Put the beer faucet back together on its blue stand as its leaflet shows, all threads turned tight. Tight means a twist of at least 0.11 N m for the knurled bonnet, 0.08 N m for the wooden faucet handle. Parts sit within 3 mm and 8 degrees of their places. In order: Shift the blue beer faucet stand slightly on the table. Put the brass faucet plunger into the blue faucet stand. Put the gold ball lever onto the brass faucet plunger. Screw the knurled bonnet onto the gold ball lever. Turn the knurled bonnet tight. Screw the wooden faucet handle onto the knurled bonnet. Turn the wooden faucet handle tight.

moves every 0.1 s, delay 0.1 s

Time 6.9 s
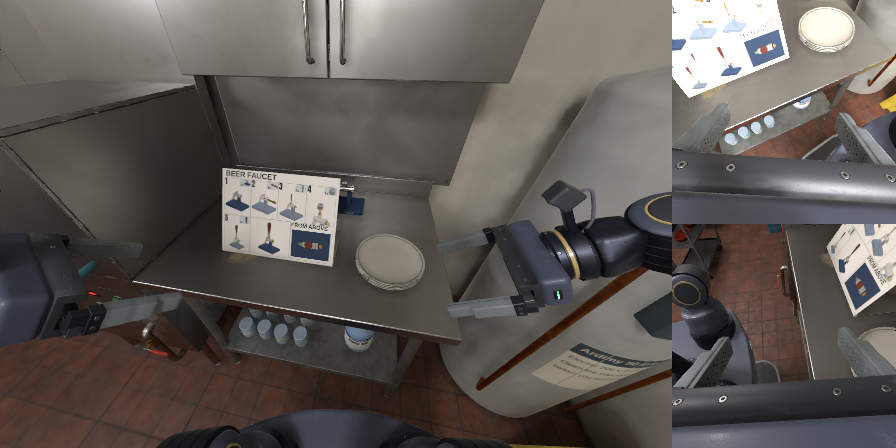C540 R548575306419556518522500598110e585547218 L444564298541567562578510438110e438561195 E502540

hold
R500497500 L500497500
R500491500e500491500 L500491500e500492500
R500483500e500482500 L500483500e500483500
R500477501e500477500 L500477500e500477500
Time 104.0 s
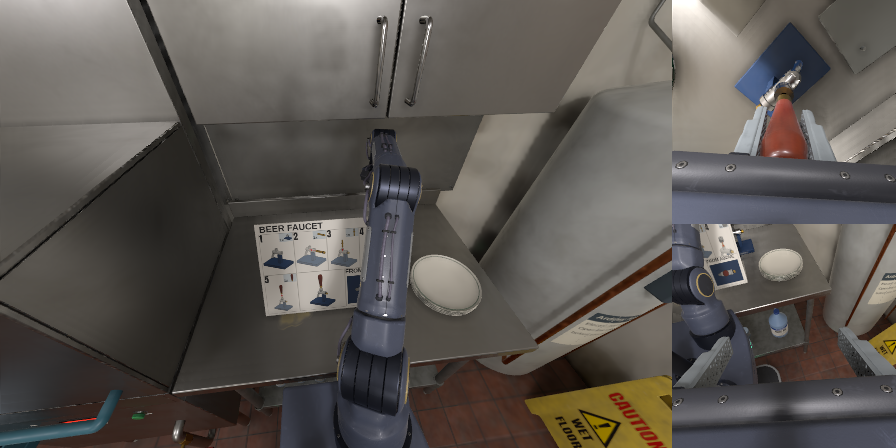C542 R588574197508556583600500491110e506546150 L542629422500600500435500576034e534564344 E584542

L500499499500557500500
L499499498500556500500
L499499498501558500500
L499499499500556500500
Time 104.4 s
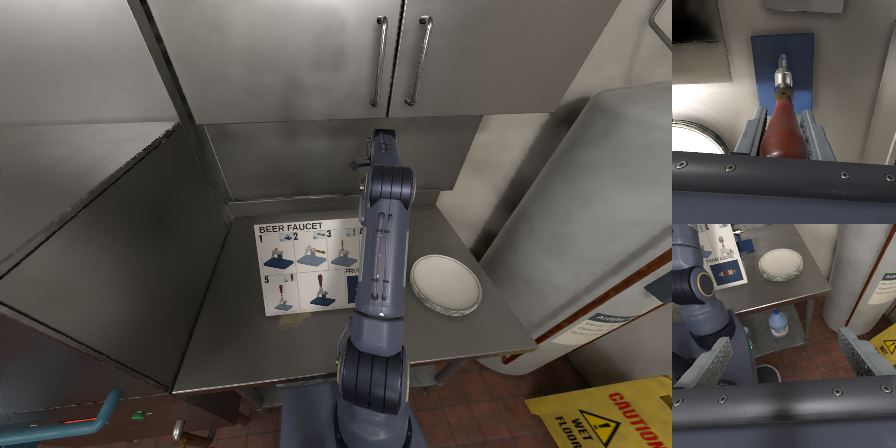C542 R588574197508556583600500491110e506546150 L541629422500600500512500599034e532564344 E584542

L500499499500556500500
L500499499500557500500
L500499499500546500500
L500499499500524500500
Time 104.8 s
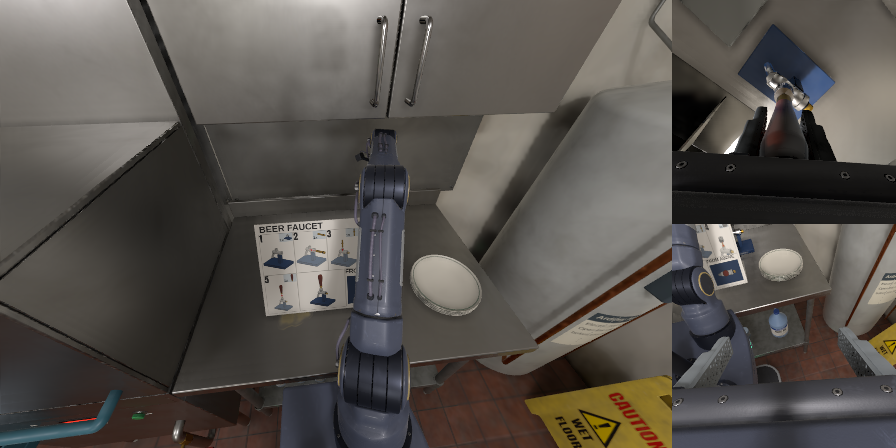C542 R588574197508556583600500491110e506546150 L542629422500600500580500560034e529564345 E584542

hold
hold
hold
L500499499500500499512
hold
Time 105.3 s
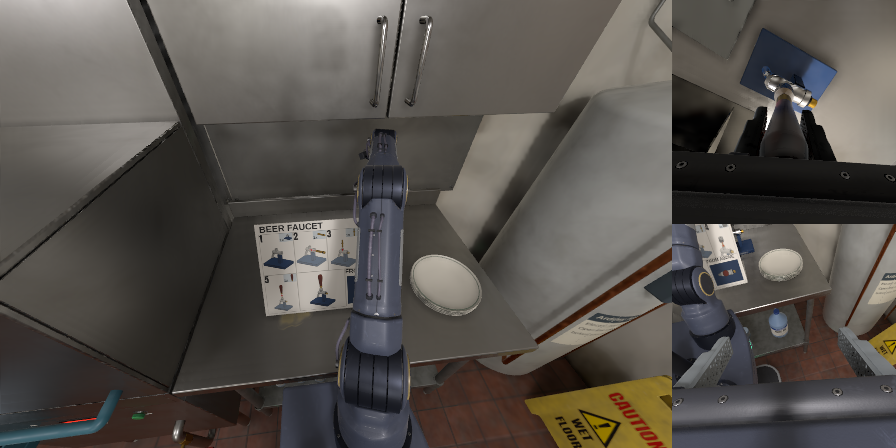C542 R588574197508556583600500491110e506546150 L542629422500600500587501549034e529564345 E584542

hold
hold
L499499499500498500500
L499499499500480500500
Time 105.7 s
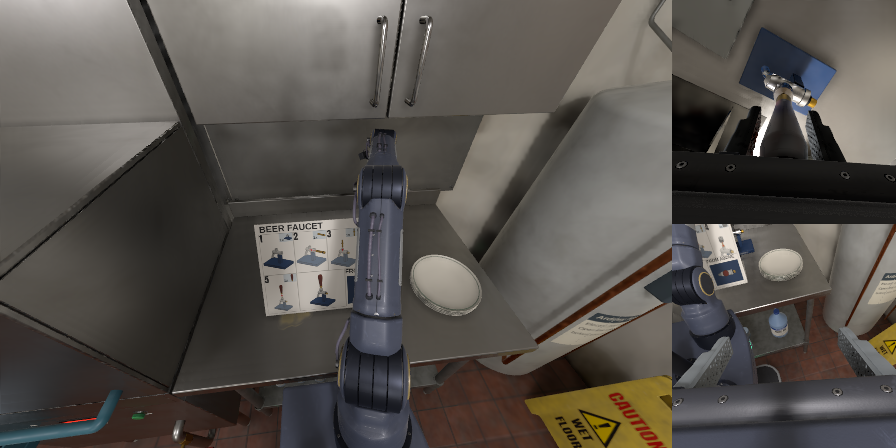C542 R588574197508556583600500491110e506546150 L542629422500600500587500549046e528564345 E584542

L499499499500458500500
L500499498500446501500
L500499498500444501500
L500499499500443500500
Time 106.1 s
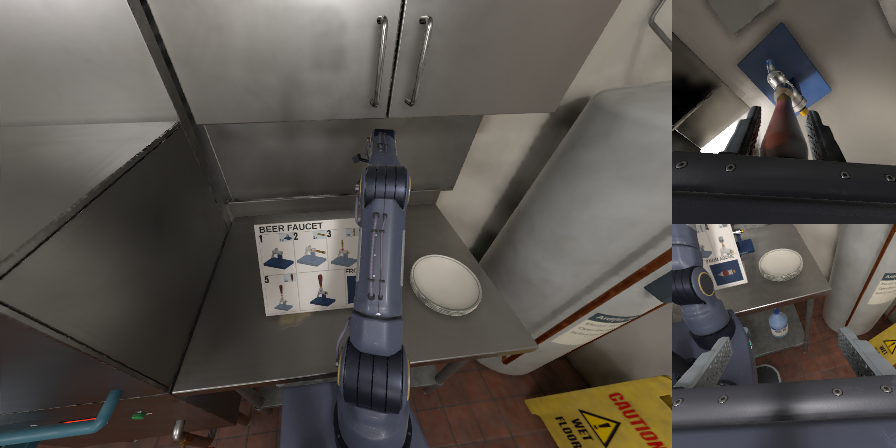C542 R588574197508556583600500491110e506546150 L542629422500600500553500585046e530564345 E584542

L500499499500443500500
L499499499500444500500
L499499499500444500500
L500499499500443500500
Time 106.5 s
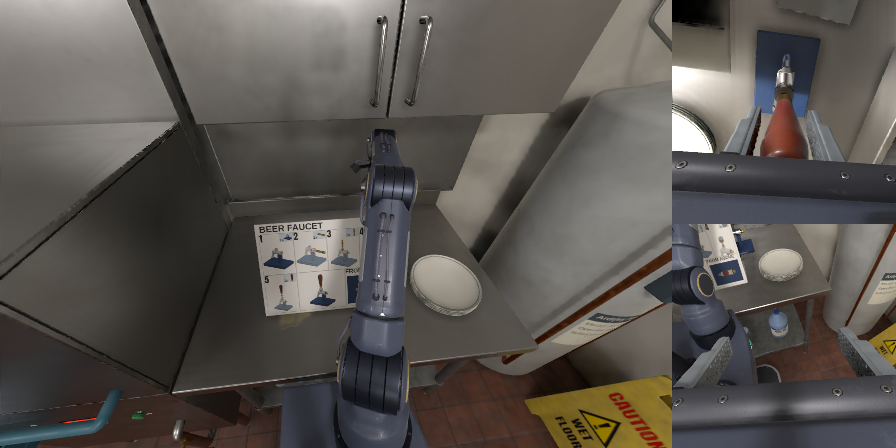C542 R588574197508556583600500491110e506546150 L542629422500600500475500597046e533564344 E584542

L500499499500444500500
L499499499500443500500
L499499499500443500500
L500499499500443500500
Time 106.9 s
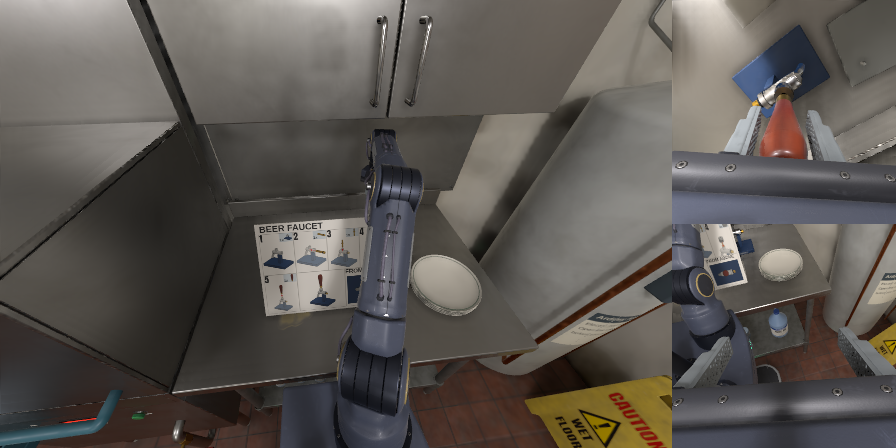C542 R588574197508556583600500491110e506546150 L542629422500600500412500547046e535564344 E584542

L500498499500443500500e510502498
L499499498500443500500
L500499498500444500500
L500499499500444500500
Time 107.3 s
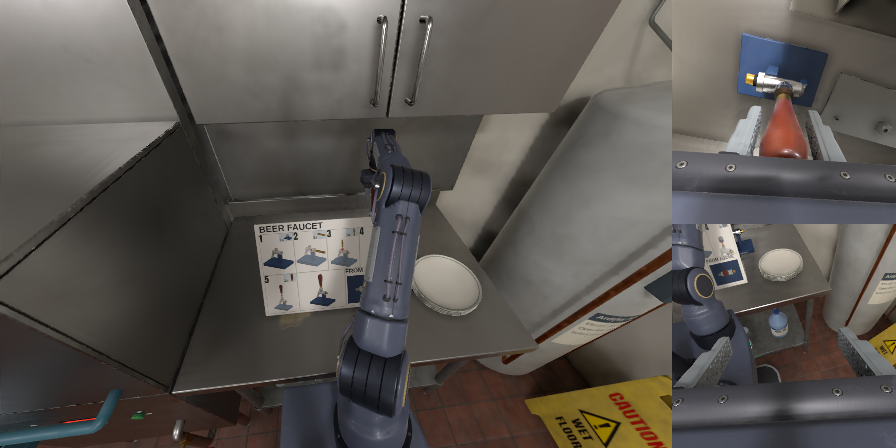C542 R588574197508556583600500491110e506546150 L541629422500600500406500466046e539564344 E584542

L499499499500443500500
L500499499500444500500
L500499499500444500500
L500499499500444500500
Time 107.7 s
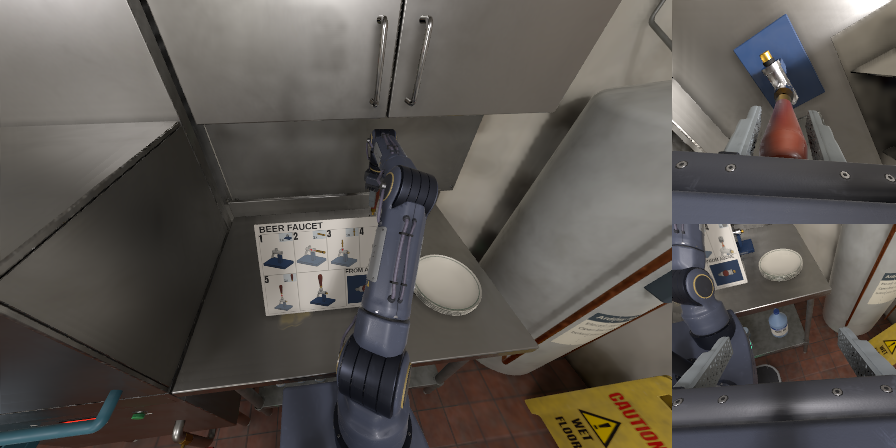C542 R588574197508556583600500491110e506546150 L542629422500600500461500408046e541565344 E584542

L499499499501444500500
L499499499501443500500
L500499499500446500460
L500499499500464500460
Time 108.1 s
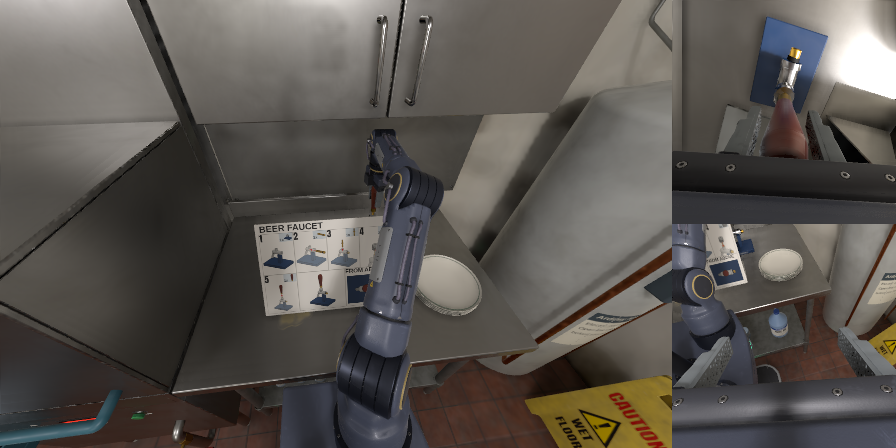C542 R588574197508556583600500491110e506546150 L542629422500600500540500408046e544566343 E584542

L500499499500485500460
L499499499500497500500
L499499499500500500462
hold
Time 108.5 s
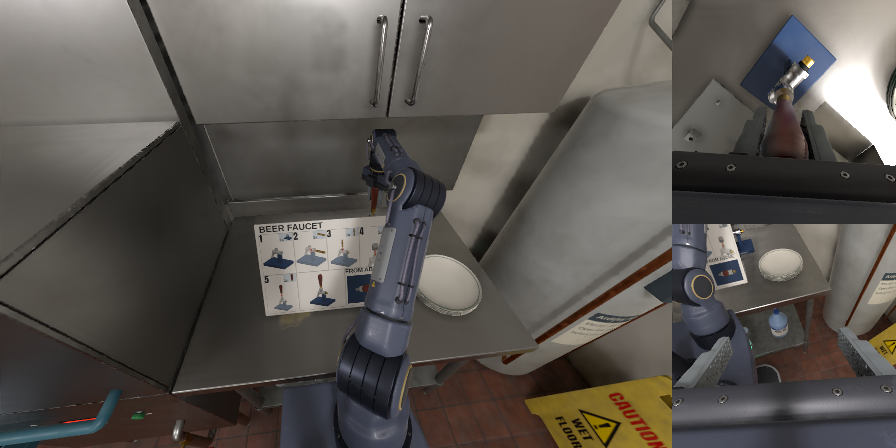C542 R588574197508556583600500491110e506546150 L542629422500600500567500426034e545567344 E584542

L499499499500503500500
L499499499500521500500
L499499499500542500500
L499499499500554500500
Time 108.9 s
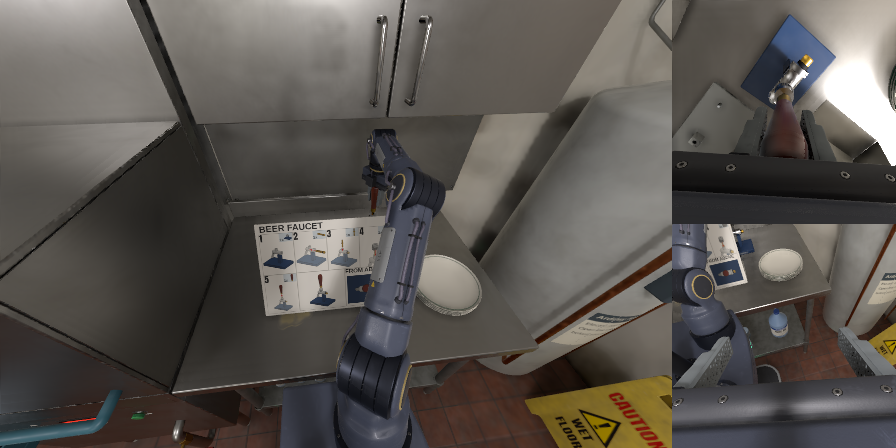C542 R588574197508556583600500491110e506546150 L542629422500600500558500419034e545567344 E584542

L499499499500557500500
L500499499500556500500
L500499499500557500500
L500499499500557500500
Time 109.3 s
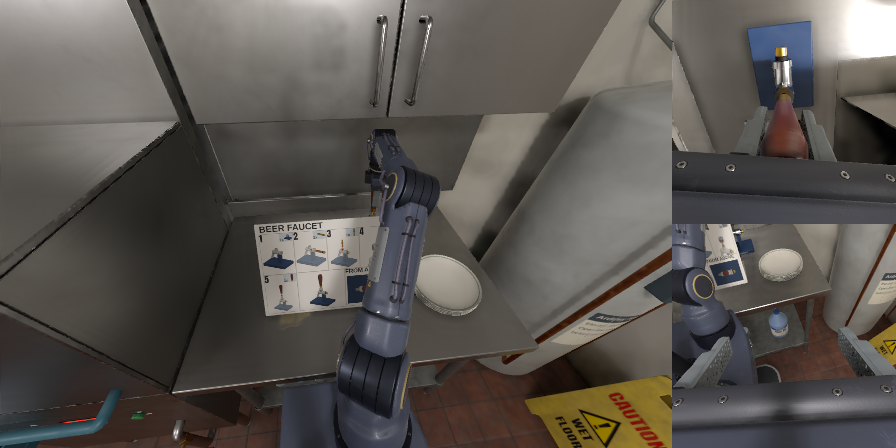C542 R588574197508556583600500491110e506546150 L542629422500600500482500402034e542565344 E584542

L499499499500557499500
L499499499500556499500
L500499499500557500500
L500499498500557500500
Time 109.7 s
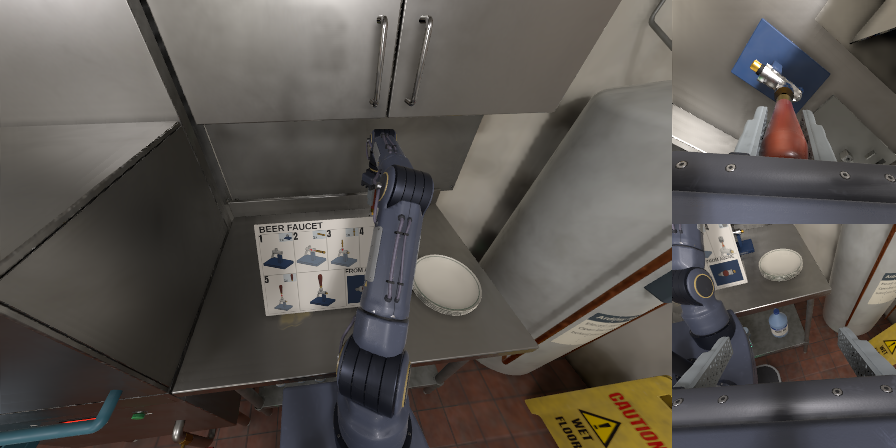C542 R588574197508556583600500491110e506546150 L541629422500600500415500447034e539565344 E584542

L500499498500557500500
L499499499500557500500
L500499499500557500500
L500499499500557500500
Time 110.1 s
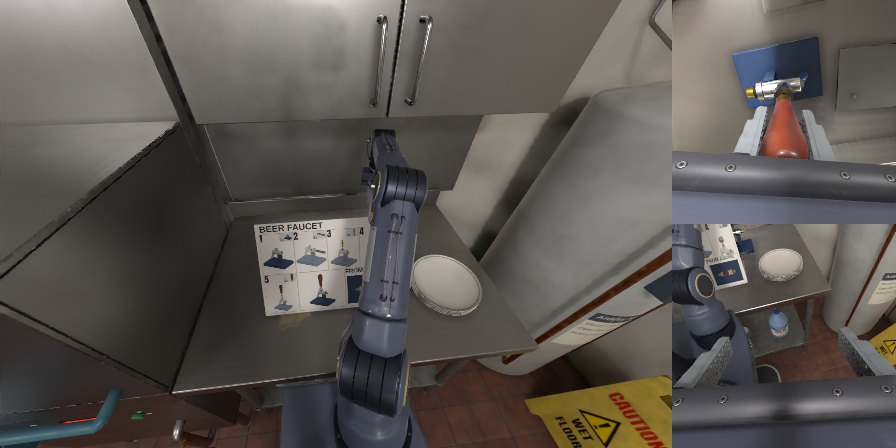C542 R588574197508556583600500491110e506546150 L542629422500600500403500526034e536564344 E584542

L500499499500556500500
L499499499500557500500
L499499499500558500500
L499499499500556500500
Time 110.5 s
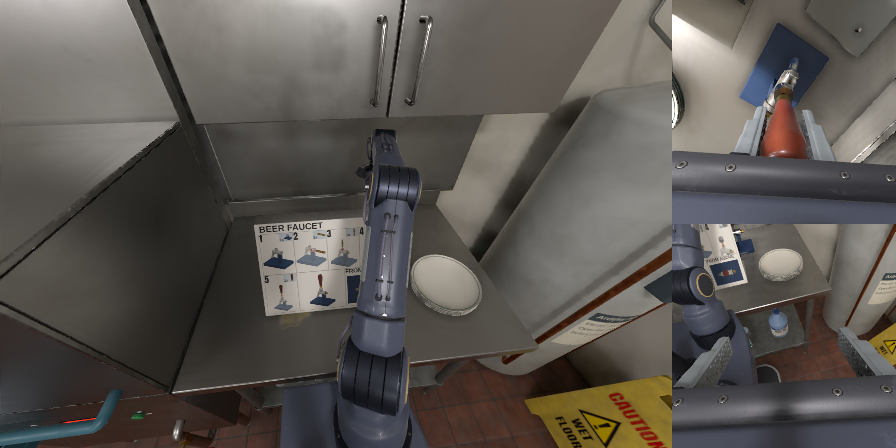C542 R588574197508556583600500491110e506546150 L542629422500600500454500589034e534564344 E584542

L500499499500556500500
L500499499500556500500
L500499498500556500500
L499499498500557500500
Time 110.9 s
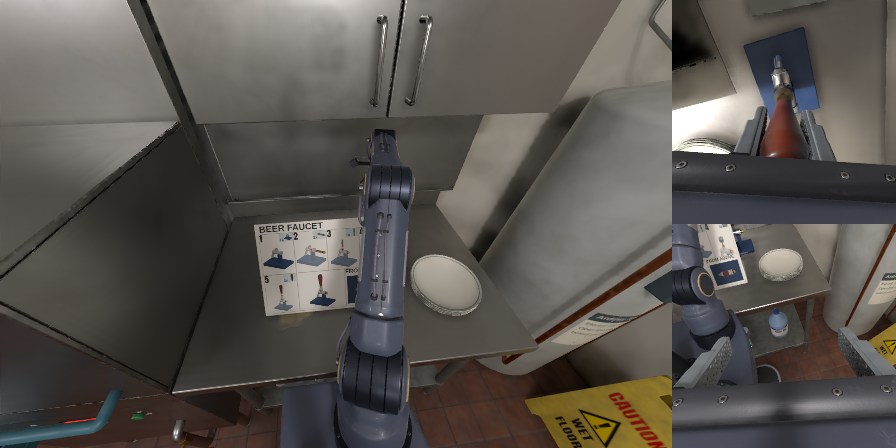C542 R588574197508556583600500491110e506546150 L542629422500600500534500594034e531564344 E584542

L499499499500555500500
L500499499500536500500
hold
hold
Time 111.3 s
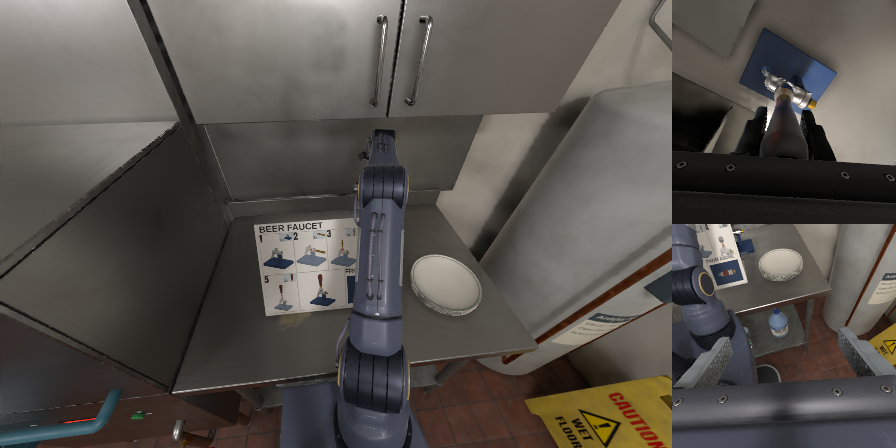C542 R588574197508556583600500491110e506546150 L542629422500600500587500549034e529564345 E584542

hold
L500499499500500499512
hold
L500499499500500500500
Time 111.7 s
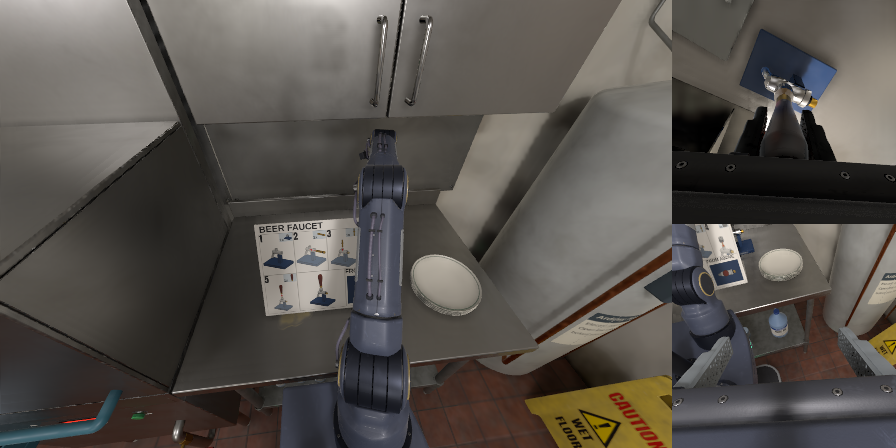C542 R588574197508556583600500491110e506546150 L542629422500600500588500547034e529564345 E584542

hold
hold
hold
L499499499500490500500
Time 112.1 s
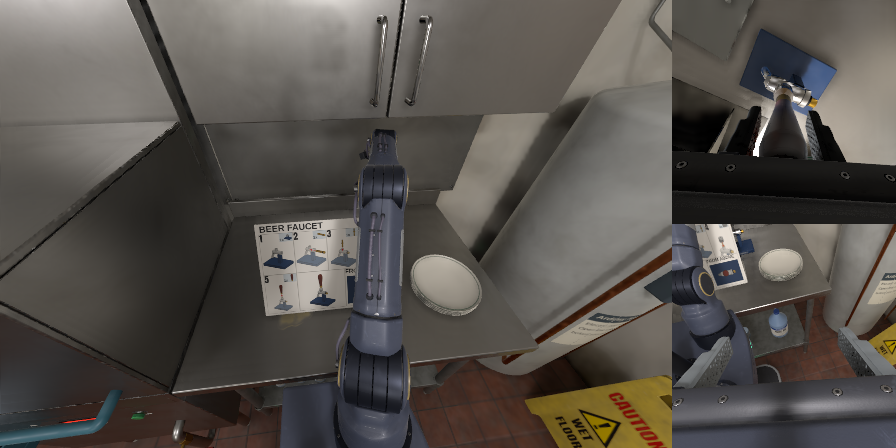C542 R588574197508556583600500491110e506546150 L542629422500600500588500547046e529564345 E584542

L499499499500468500500
L500499498500451500500
L500499498500444500500
L500499499500443500500
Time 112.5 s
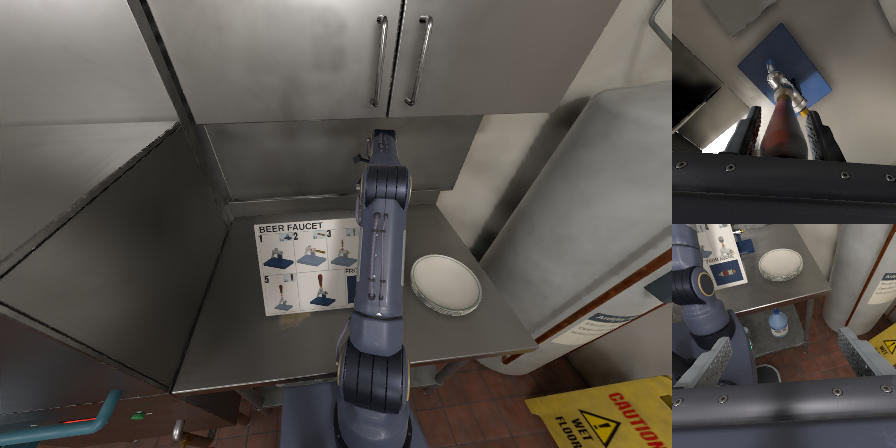C542 R588574197508556583600500491110e506546150 L542629422500600500554500584046e530564344 E584542

L499499499500444500500
L499499499500443500500
L500499499500444500500
L500499499500442500500
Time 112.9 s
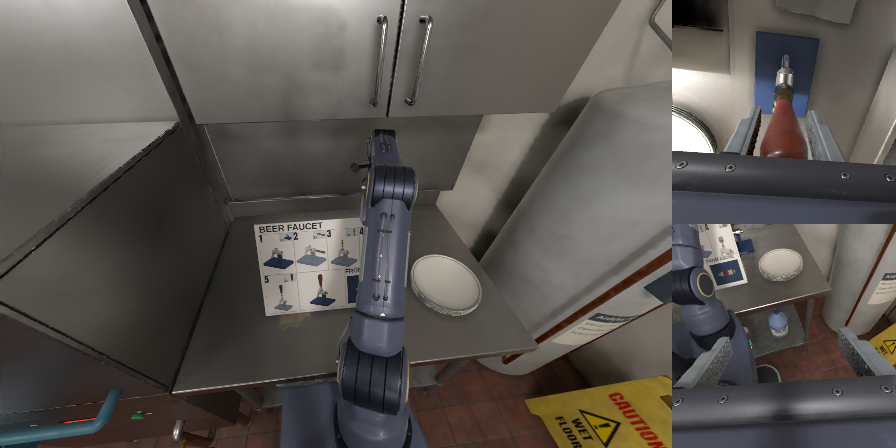C542 R588574197508556583600500491110e506546150 L541629422500600500476500597046e532564344 E584542

L500499499500443500500
L499499499500443500500
L500499499500443500500
L500499499500444500500
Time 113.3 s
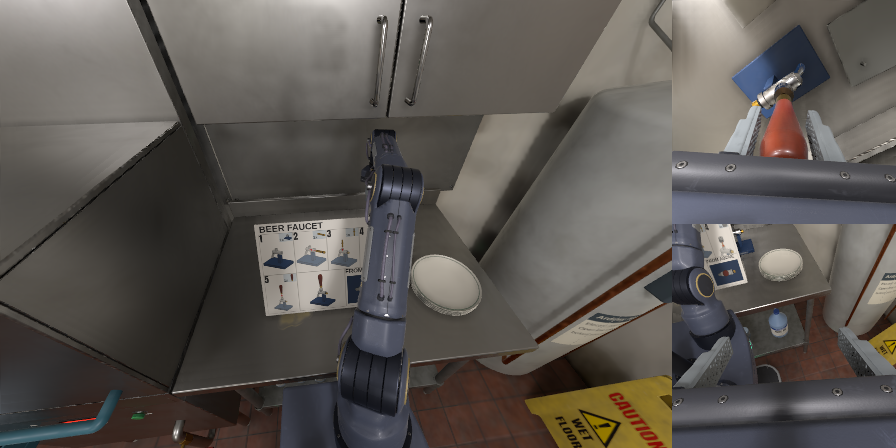C542 R588574197508556583600500491110e506546150 L542629422500600500412500547046e535564344 E584542

L500499498500443500500
L499499498500444500500
L499499499500444500500
L499499499500443500500
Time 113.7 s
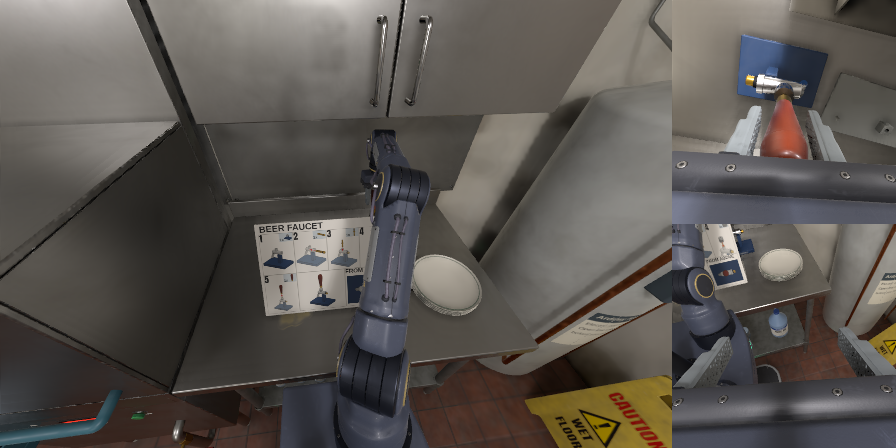C542 R588574197508556583600500491110e506546150 L542629422500600500405500468046e538564344 E584542

L500499499500442500500
L500499499500443500500
L500499499500443500500
L499499499500443500500
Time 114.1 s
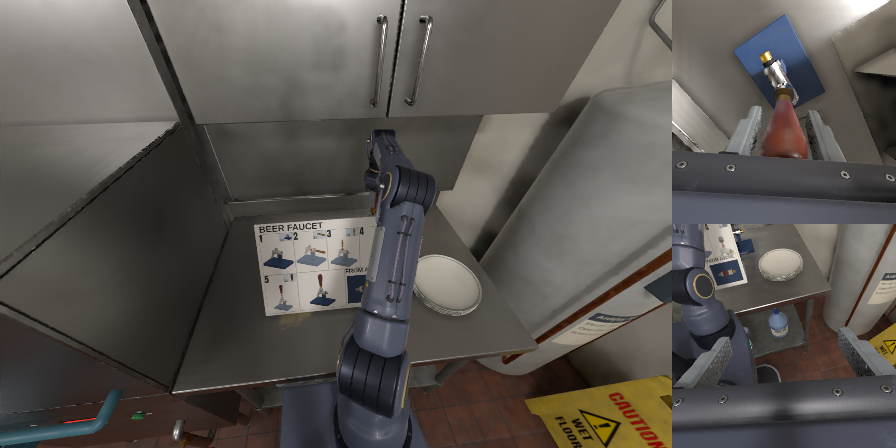C542 R588574197508556583600500491110e506546150 L542629422500600500460500408046e540565344 E584542

L499499499501443500500
L500499499501444500500
L500499499500444500500e510504500
L499499499500454500460
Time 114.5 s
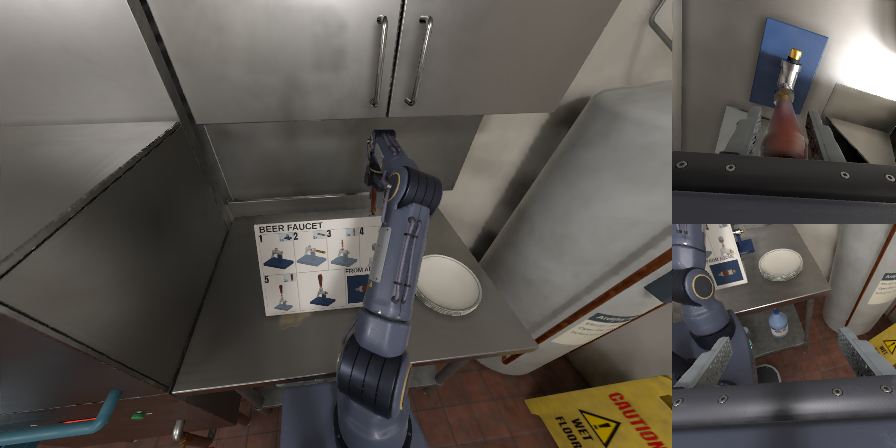C542 R588574197508556583600500491110e506546150 L542629422500600500541500409046e543566343 E584542

L500499499500476500460
L499498499500493500460
L499499499500499500460
L499499499500500500490
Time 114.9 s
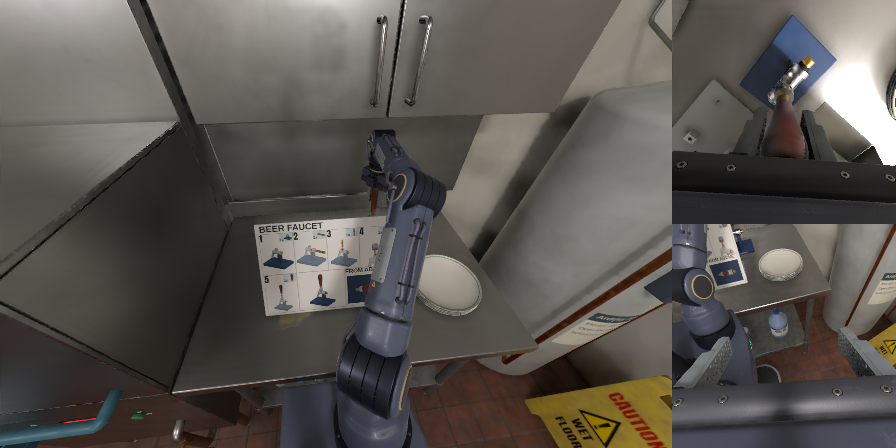C542 R588574197508556583600500491110e505546150 L542629422500600500568500426034e545567344 E584542

L500499499500500500490
L500499499500511500490
L500499499500532500500
L499499499500549500500
L499499499500556500500
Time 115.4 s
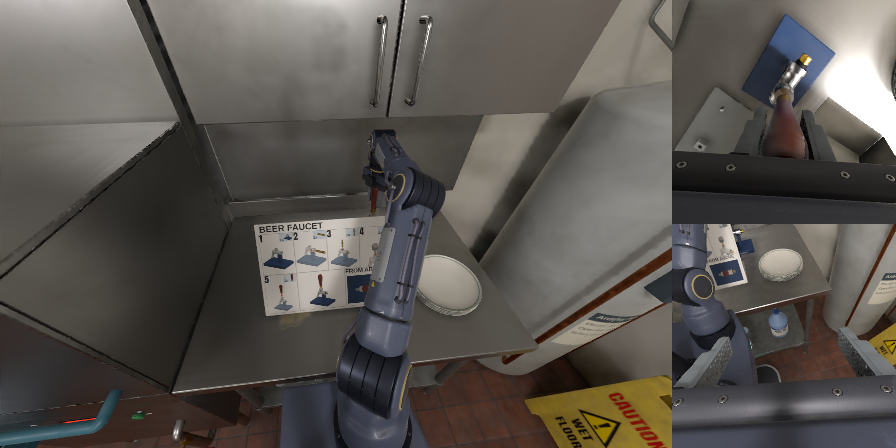C542 R588574197508556583600500491110e506546150 L542629422500600500552500414034e545567344 E584542

L499499499500556500500
L499499499500558500500
L499499499500557499500
L500499499500556499500
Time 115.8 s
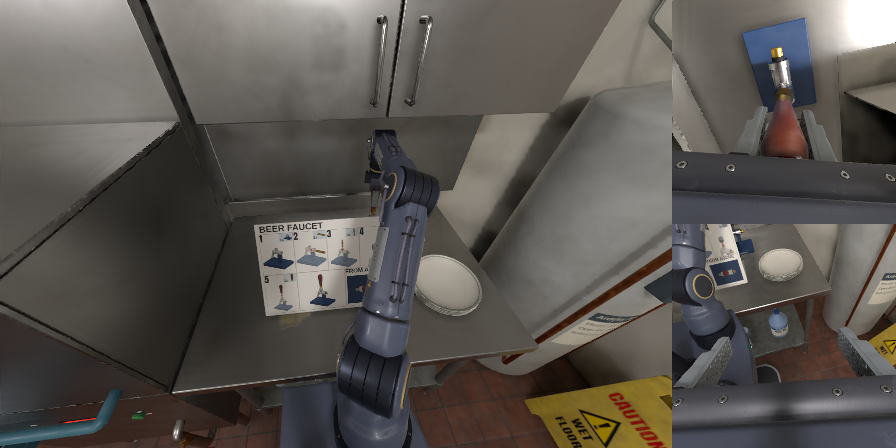C542 R588574197508556583600500491110e506546150 L542629422499600500472499404034e542566344 E584542

L500499499500557500500
L500499499501557500500
L500499499500557499500
L500499499500557499500
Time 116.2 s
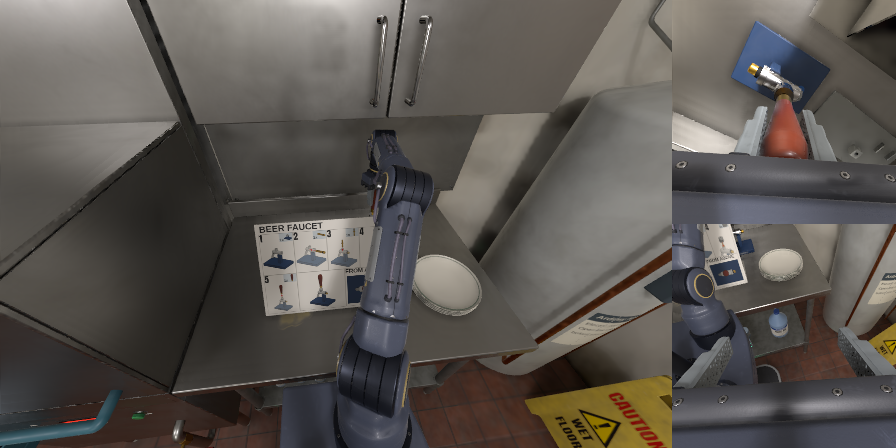C542 R588574197508556583600500491110e506546150 L542629422499600500411500455034e539564344 E584542

L500499499500556500500
L500499499500557500500
L500499499500556500500
L499499499500557500500
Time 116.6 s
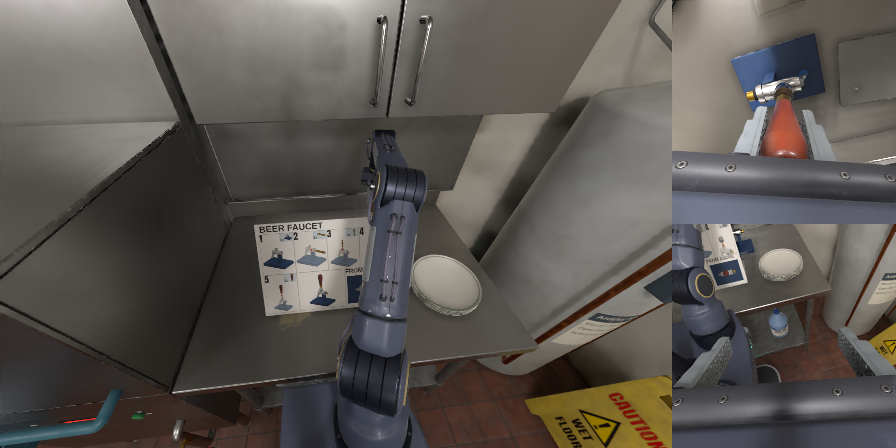C542 R588574197508556583600500491110e506546150 L542629422500600500406500535034e536564344 E584542

L499499498500557500500
L499499498500557500500
L500499499500556500500
L500499499500557500500
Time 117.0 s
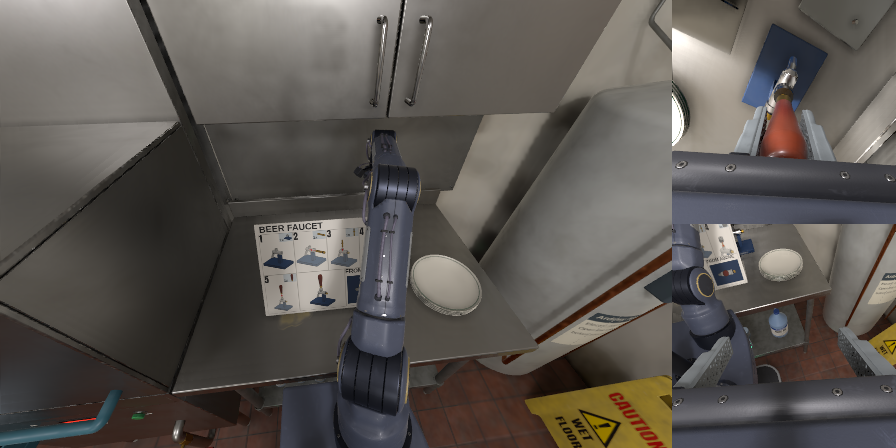C542 R588574197508556583600500491110e506546150 L542629422500600500463500593034e533564344 E584542

L500499499500557500500
L499499498500557500500
L499499498500556500500
L499499498500557500500
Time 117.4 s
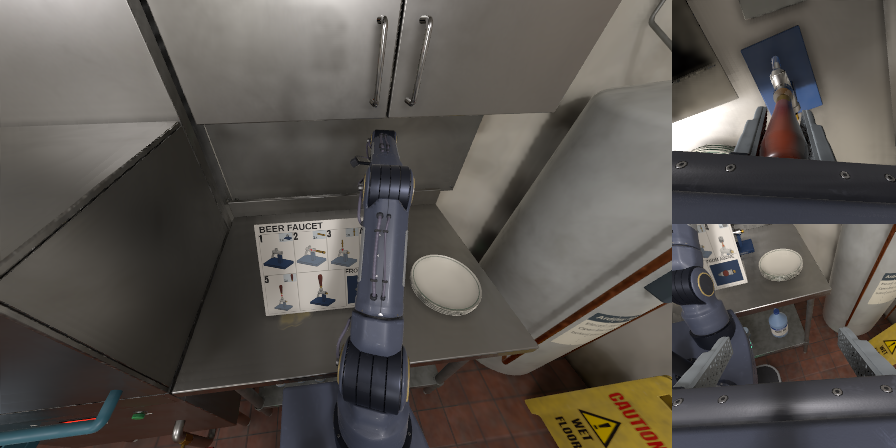C542 R588574197508556583600500491110e506546150 L542629422500600500543500590034e531563344 E584542

L500499499500547500500
L500499499499524500500
hold
L500499499500501500500
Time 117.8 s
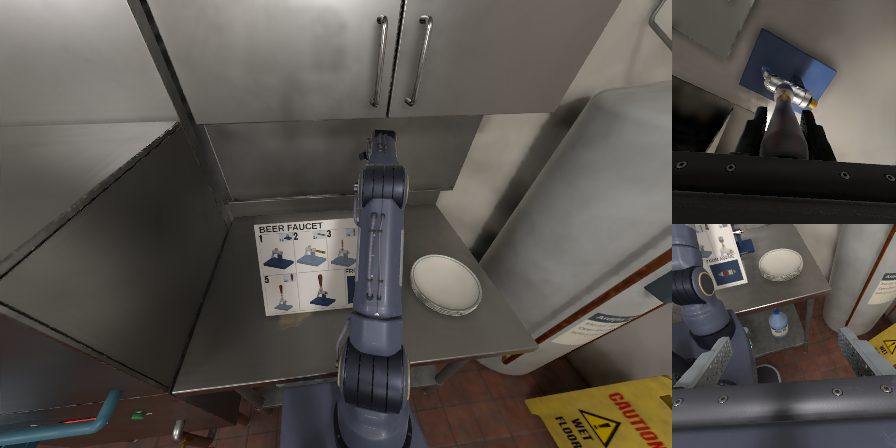C542 R588574197508556583600500491110e506546150 L542629422500600500588500548034e529564345 E584542

hold
hold
L499499499500500500512
hold
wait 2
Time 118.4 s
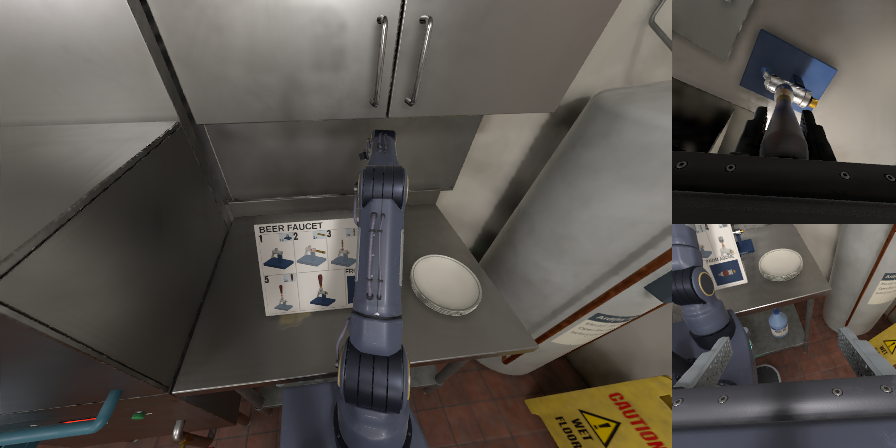C542 R588574197508556583600500491110e506546150 L542629422500600500588500547034e529564345 E584542

hold
hold
L500499498500489500500
L500499498500468500500
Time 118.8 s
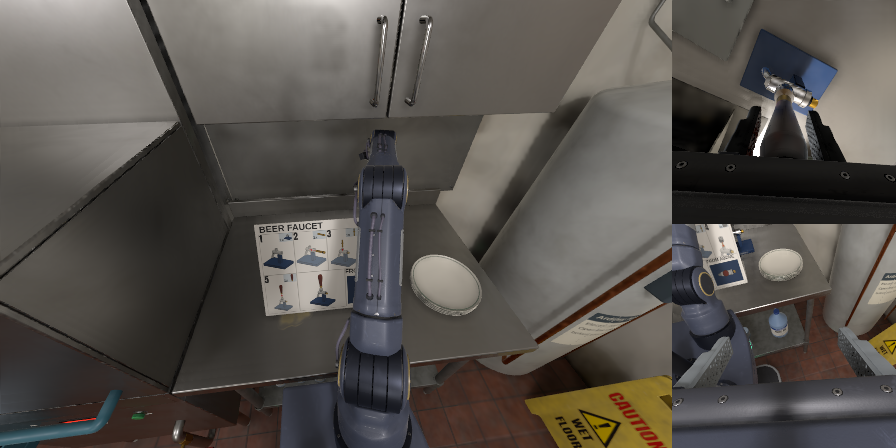C542 R588574197508556583600500491110e506546150 L541629422500600500588500548046e529564345 E584542

L500499499500450500500
L500499499500444500500
L500499499500443500500
L500499499501443500500
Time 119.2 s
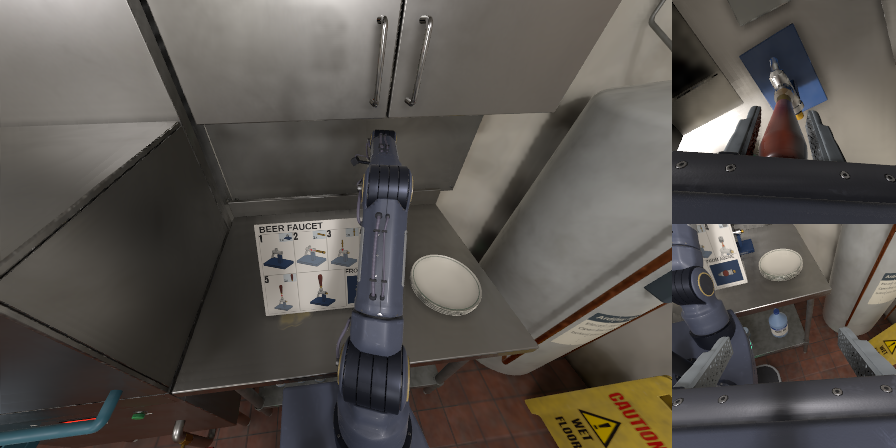C542 R588574197508556583600500491110e506546150 L542629422500600500536500593046e531564345 E584542

L500499499500443500500
L500499499500443500500
L499499499500442500500
L499499499500443500500
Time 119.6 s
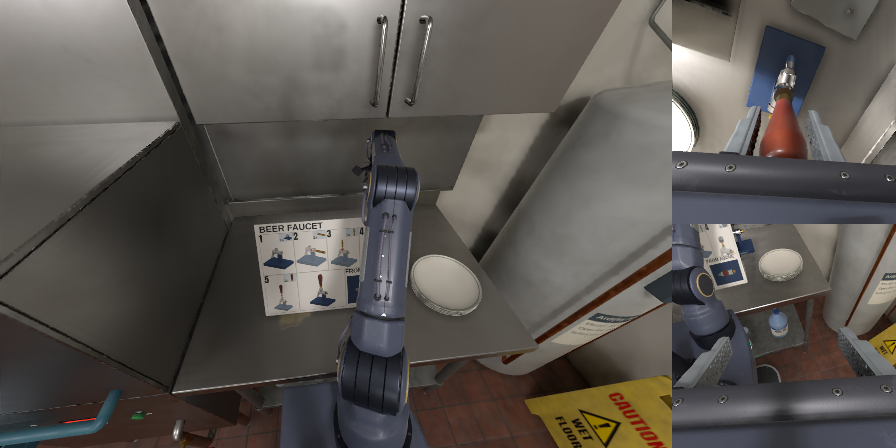C542 R588574197508556583600500491110e506546150 L542629422500600500456500590046e533564344 E584542

L500499499500443500500
L500499499500443500500
L499499499500443500500
L499499498500444500500
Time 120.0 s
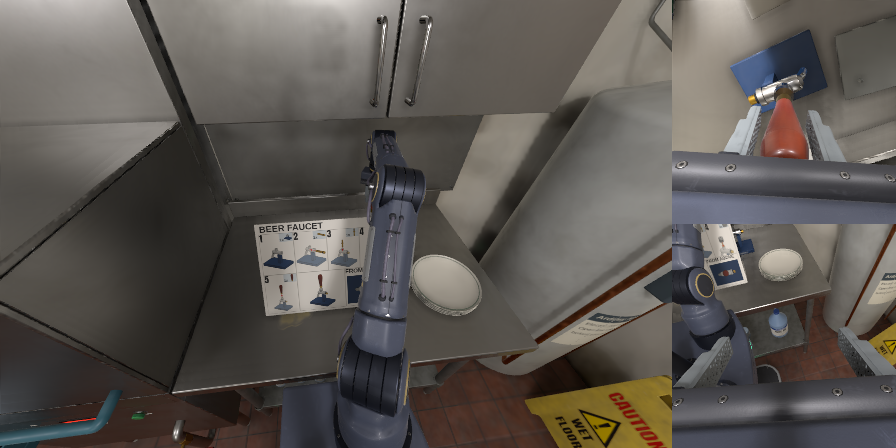C542 R588574197508556583600500491110e506546150 L542629422500600500404500527046e536564344 E584542

L499499499500444500500
L500499499500444500500
L500499499500444500500
L500499498500442500500
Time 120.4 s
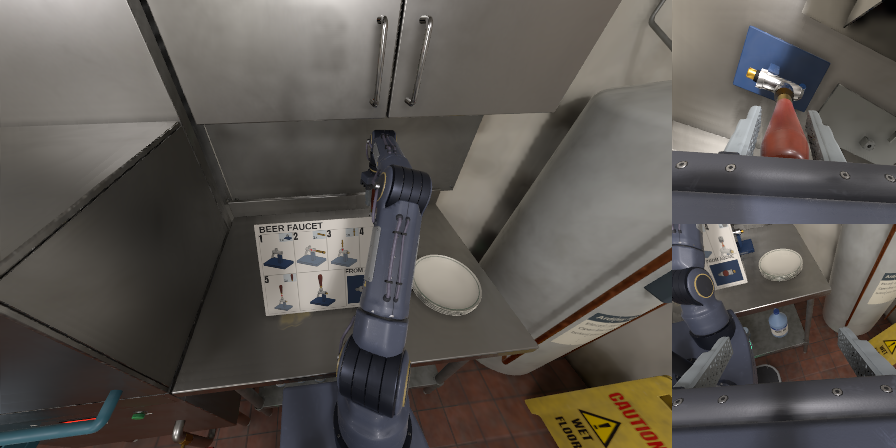C542 R588574197508556583600500491110e506546150 L541629422500600500414500448046e539565344 E584542

L499499499500443500500
L499499499501443500500
L500499499501444500500
L500498499500444500500
